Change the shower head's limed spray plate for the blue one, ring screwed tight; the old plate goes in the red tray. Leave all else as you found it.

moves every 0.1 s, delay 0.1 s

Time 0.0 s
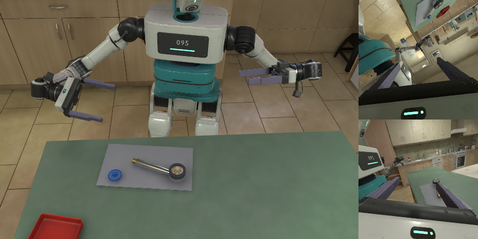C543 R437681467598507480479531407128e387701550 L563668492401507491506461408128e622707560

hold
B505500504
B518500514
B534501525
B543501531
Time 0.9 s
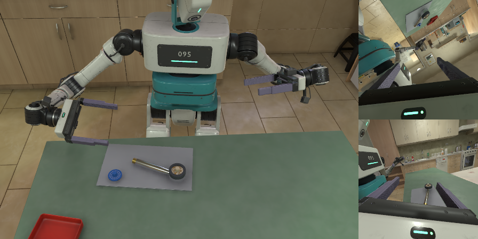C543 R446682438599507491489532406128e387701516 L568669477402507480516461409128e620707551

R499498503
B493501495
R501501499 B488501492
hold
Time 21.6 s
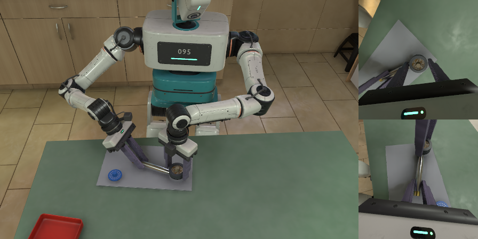C543 R470726432553582479463500407023e392696503 L501720420500600500562500421069e569661451

L500500500500554500500
L500500500500555500500
L500500500500555500500
L500500500500555501500
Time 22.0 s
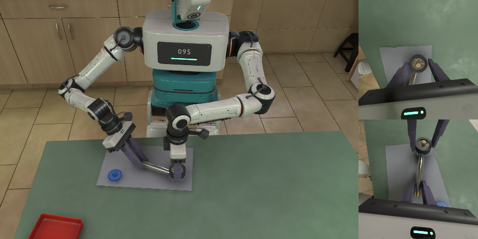C543 R470726432553582479463500407023e391696503 L501720420501600500484500401069e569660451

L500500500500555501500
L500500500500555500500
L500500500500554500500
L500500500500554500500
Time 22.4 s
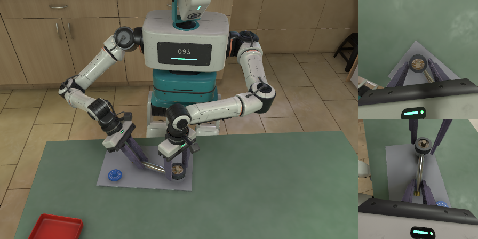C543 R470726432553582479463500407023e392696503 L501720420500600500417500445069e569659451

L501500500500555500500
L500499500500555501500
L500500500500555501500
L500500500499553500500
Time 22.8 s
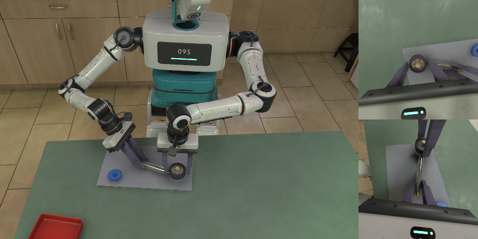C543 R470726432553582479463500407023e391696503 L501720420500600500401500514069e569658451

L500500500499547500500
L500500500500537500500
L500500500500521500500
L500500500500507500500
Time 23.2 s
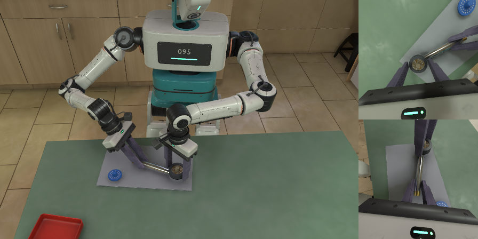C543 R470726432553582479463500407023e391696503 L501720420500600500429500571069e569657451

hold
L500500500500500500460
L500500500500500500460
L500500500500500500460
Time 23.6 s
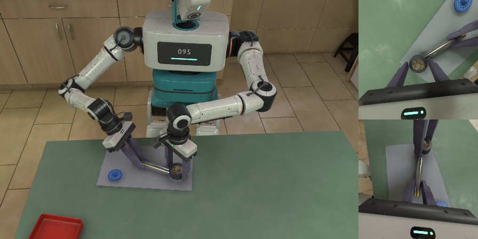C543 R470726432553582479463500407023e391696503 L501720420500600500430500572061e569657451

L500500500500500500460
L500500500500500500490
L500500500500500500490
L500500500500500500490
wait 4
L500500500500485500500e499505500
L500500500500468500500
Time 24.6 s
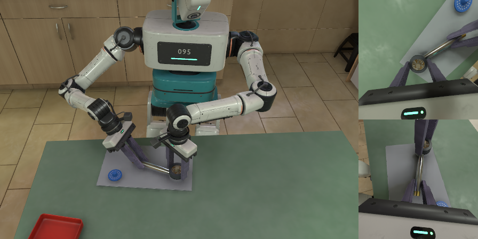C543 R470726432553582479463500407023e392696503 L501720420500600500424500565059e569658451

L500500500500456500500
L500500501500450500500
L500500501501446500500
L499500500501445500500
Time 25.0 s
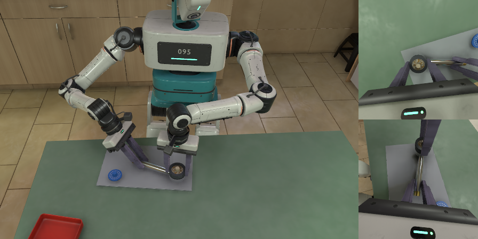C543 R470726432553582479464500407023e391696503 L502720420500600500400500499059e570659451

L499500500501445499500
L499500500500445500500
L499500500500445500500
L499500500500445500500
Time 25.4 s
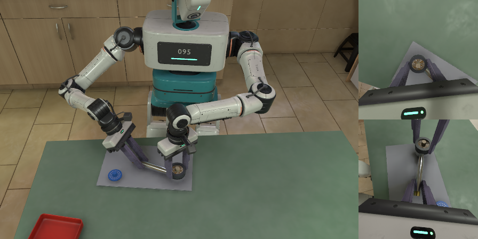C543 R470726433553582479463500407023e392696503 L502720420500600500434500425059e569660451

L499500500500445500500
L499500500500446500500
L499500500500446500500
L499500500500445500500
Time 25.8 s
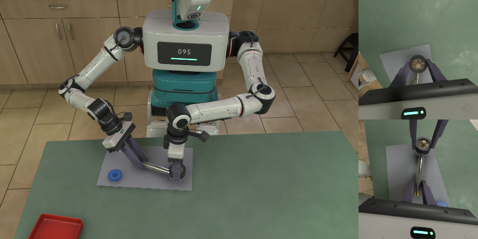C543 R470726433554582479463500407023e392696503 L502720420501600500509500400059e569660451

L499500500500445501500
L499500500500445501500
L499500499500445500500e499507501
L499500499501445500500
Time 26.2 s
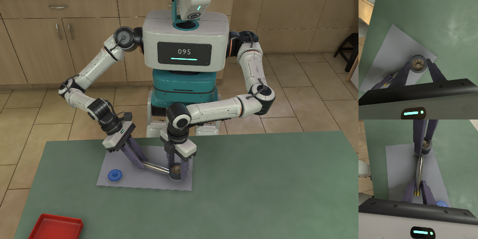C543 R470726432553582479463500407023e392696503 L502720420501600500580499440059e568662451

L499500499500445501500
L499500499500445501500
L499500499500445501500
L499500499500445501500
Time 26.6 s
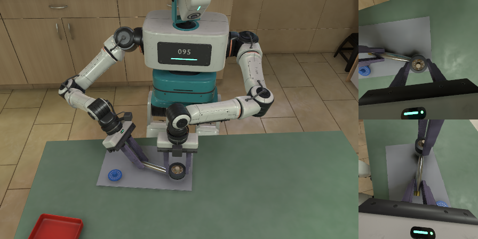C543 R470726432553582479463500407023e392696503 L501720420501600500598499518059e568664452

L499500499500445501500
L499500499500445501500
L500500499500445500500
L500500499500446500500
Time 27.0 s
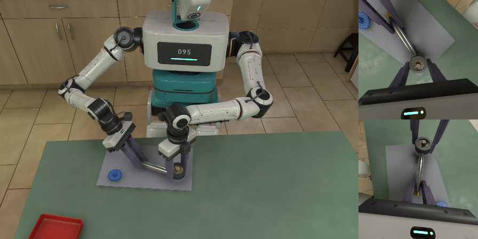C543 R470726432553582479463500407023e391696503 L501720420500600500554500584059e568665452

L500500499500453500500
L500500499500463500510
L500500500500479500500
hold
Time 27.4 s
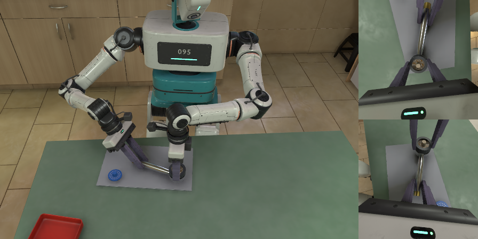C543 R470726432553582479463500407023e391696503 L501720420500600500502500600059e567667452

L500500500500499501500
hold
L500500500500500500500
L500500500500503500500
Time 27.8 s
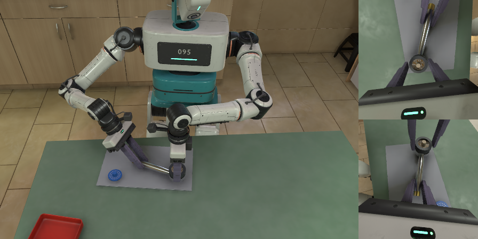C543 R470726432553582479463500407023e391696503 L501720420500600500501500600069e568667452

L500500500500515500500
L500500500499529500500
L500500500499542500500
L500500500500551500500
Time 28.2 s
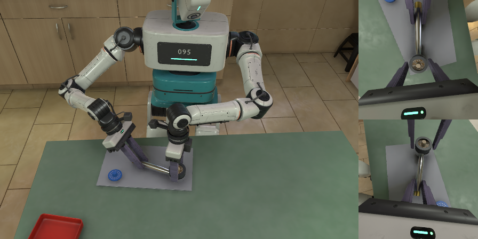C543 R470726432553582479463500407023e391696503 L501720420500600500540500592069e568666452

L500500500500555500500
L500500500500555500500
L500500500500555500500
L500500500500555501500
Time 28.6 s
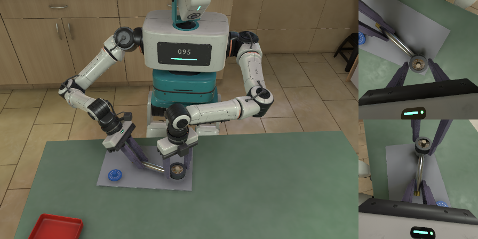C543 R470726432553582479463500407023e391696503 L501720420500600500594500533069e568663452

L500500500500554501500
L501500500500554500500
L500500500500555500500
L500500500500555501500
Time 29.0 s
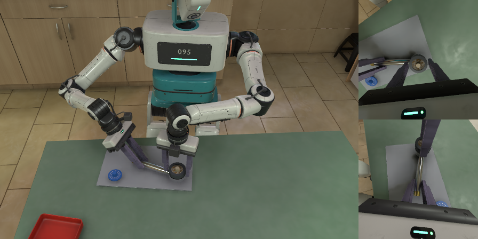C543 R470726432553582479463500407023e391696503 L501720420501600500588500453069e568662451

L500500500500555501500
L500500500500555501500
L500500500500555500500
L500500500499554500500
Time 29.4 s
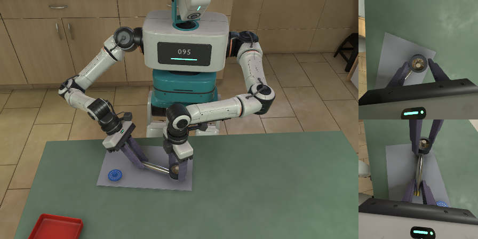C543 R470726432553582479463500407023e391696503 L501720420500600500525500403069e569660451

L500500500500554501500
L500499500500555501500
L500499500500555500500
L500500500500555500500
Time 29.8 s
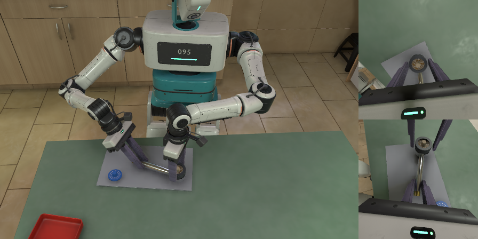C543 R470726432553582479463500407023e391696503 L501719420500600500446500416069e569659451

L500500500500555500500
L501500500500555500500
L500500500500555500500
L500500500500554501500
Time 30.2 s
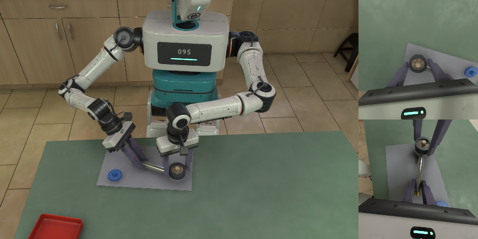C543 R470726432553582479463500407023e391696503 L501720420500600500401500483069e569658451

L500500500500554501500
L500500500499554500500
L500500500499547500500
L500500500500537500500
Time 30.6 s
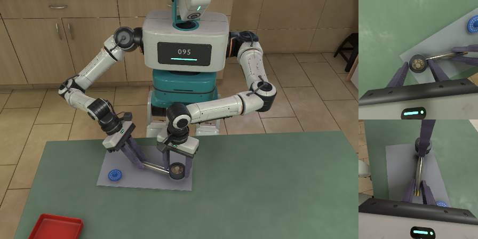C543 R470726432553582479463500407023e391696503 L501720420500600500418500557069e569657451

L500500500500521500500
L500500500500507500500
hold
L500500500500500500460
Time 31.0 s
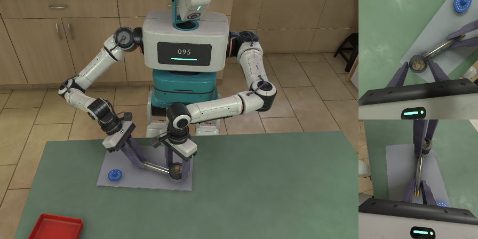C543 R470726432553582479463500407023e391696503 L501720420500600500430500572069e569657451

L500500500500500500460
L500500500500500500460
hold
L500500500500500500490
L500500500500500500490
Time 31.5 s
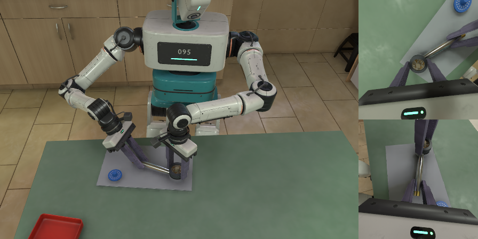C543 R470726432553582479463500407023e391696503 L501720420500600500430500572059e569657451

L500500500500500500490
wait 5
L500500500500485500500
L500500500500469500500e499505500
L500500500500457500500
L500500500500450500500
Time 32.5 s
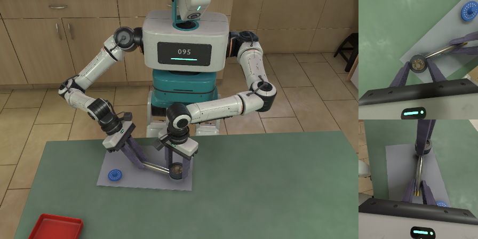C543 R470726432553582479463500407023e392696503 L501720420500600500412500547059e569659451

L500500500501447500500
L499500501501447500500
L499500501500447500500
L499500501500446500500
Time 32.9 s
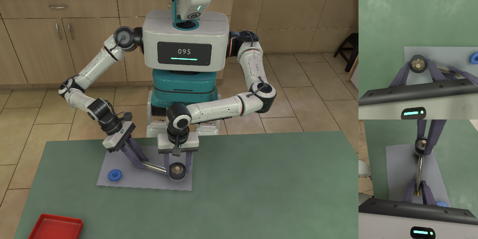C543 R470726432554582479463500407023e391696503 L502719420500600500405500470059e569659451

L499500500501446500500
L499500500501447500500
L499500500500446500500
L499500500500446500500
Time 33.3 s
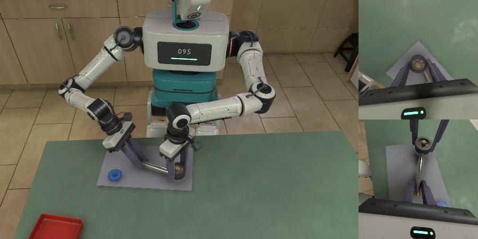C543 R470726433554582479463501407023e392696503 L502719420501600500455500410059e569660451

L499500500500446501500
L499500500500446501500
L499500500500446500500
L499500500500447500500
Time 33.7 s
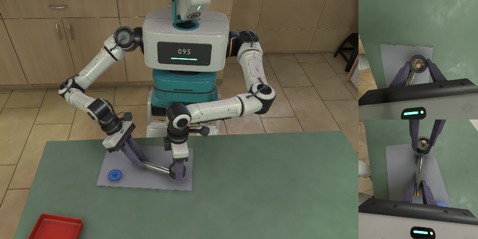C543 R470726433553582479463500407023e392696503 L502719420501600500535500406059e569661451

L499500499500447500500
L499500499500446501500e499506500
L499500499500446501500
L499500499500446501500
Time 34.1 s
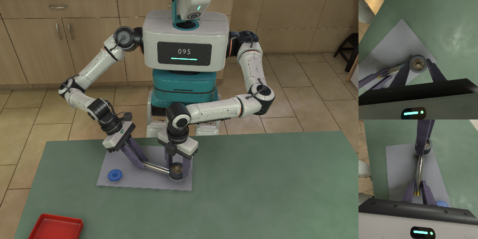C543 R470726432553582479463500407023e392696503 L502719420501600500592499460059e568662451

L499500499500446501500
L499500499500446500500
L499500499500446500500
L499500499500446501500
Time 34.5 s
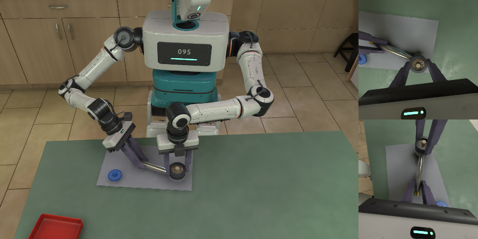C543 R470726432553582479463500407023e391696503 L501719420501600500592499539059e568664452

L500500499500446501500
L500500499500448501500e500508501
L500500500500454500500
L500500500500464499500
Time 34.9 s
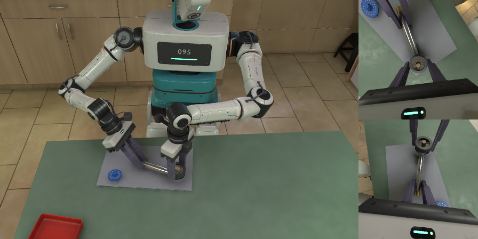C543 R470726432553582479463500407023e391696503 L501719420499600500537500593059e568666452

L500498500500479499500
L500496500
L500495500
L500496500
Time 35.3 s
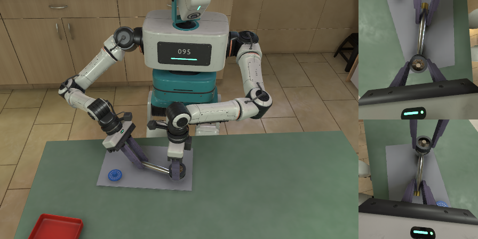C543 R470726432553582479463500407023e391696503 L501718420500600500512500599059e567666452

hold
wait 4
R500500501500499500522
hold
hold
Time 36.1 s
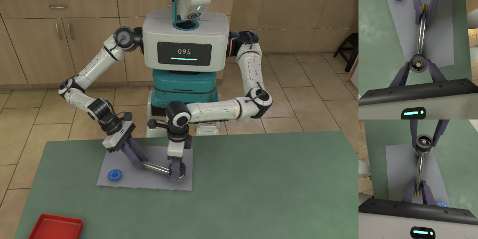C543 R470726433553582479464500407023e391696503 L501717420500600500512500599059e567666452

hold
hold
hold
R500496499 L500498500
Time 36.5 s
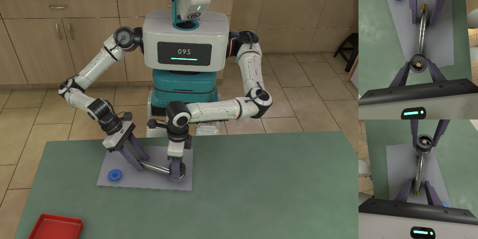C543 R470726433554582479464500407045e391696503 L501717420500600500512500599059e567666452

R500490499 L500496500
R500481500 L500492500
R500471500 L500489500
R503466499500502500500 L502487499e504487499
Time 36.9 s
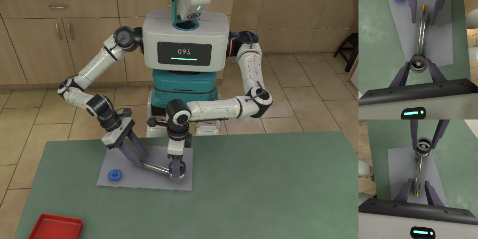C543 R470718433554582479464500407045e391694500 L501714420500600500512500599059e567664452

R508467496500504500500 L506488498e508485499
R517473492500507499500 L512491495e512491500
R528482488499511499500 L518496493
R536490484499514499500 L523499492
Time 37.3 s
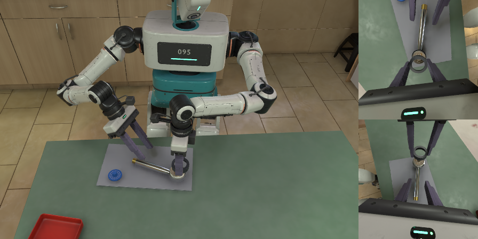C543 R477706429552581473454500411045e396691491 L506710418500600500512500599059e571660451

R540493482499516498500 L524499491
R541495481499517498500 L524500490
R540496482498517498500 L524501490
R535498485498515499500 L524501491
